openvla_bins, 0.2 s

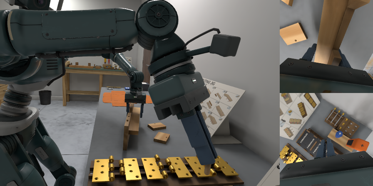R 99 89 274, 36 93 -7, -53 14 -83, 6. L -29 120 1012, -6 97 22, -100 -7 1, 62. Base. Camera 401, 7 -97 -22

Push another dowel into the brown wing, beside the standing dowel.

128 128 128 128 128 128 1 128 123 151 129 128 127 143 128 128 128
